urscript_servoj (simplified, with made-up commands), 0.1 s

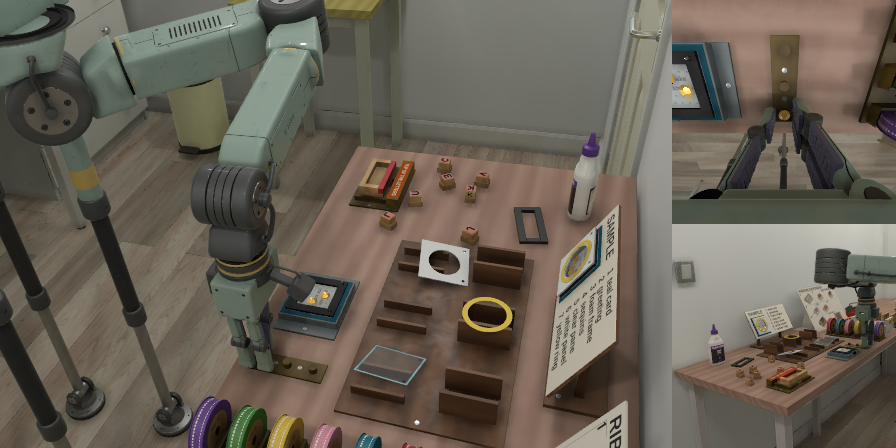R joints -41 97 96 128 88 81 -87, 572 -146 718, 0 0 -100, 0 -100 0, 22. Torso joints 562. Base. Camera 906 -689 1391, -29 74 -61, 95 31 -7
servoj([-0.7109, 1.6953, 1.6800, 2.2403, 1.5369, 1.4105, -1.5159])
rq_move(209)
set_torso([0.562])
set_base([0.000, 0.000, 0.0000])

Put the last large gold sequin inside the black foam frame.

rq_move(229)
